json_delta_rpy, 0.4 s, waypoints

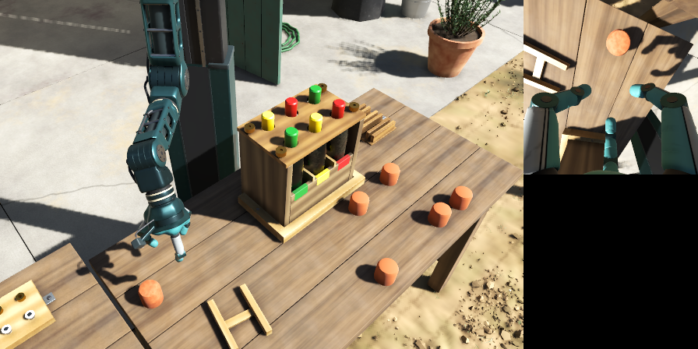R 438 48 159, -5 -5 -100, -81 -58 7, 67, tips 0 -42 152, 36 21 152, -36 21 153. Base. Camera 1038 324 1037, -69 -7 -72, -10 100 0

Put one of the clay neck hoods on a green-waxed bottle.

{"arm": {"position": {"x": 64.6, "y": -58.8, "z": -56.9}, "rotation": {"roll": 3.2, "pitch": -3.0, "yaw": -18.7}, "thumb": {"thumb_x": 0.0, "thumb_y": 0.3, "thumb_z": 0.0}, "index": {"index_x": -0.3, "index_y": 0.0, "index_z": 0.1}, "middle": {"middle_x": 0.0, "middle_y": -0.1, "middle_z": -0.5}}, "base": {"forward": -0.3, "left": 0.0, "turn_left": 0.0}}
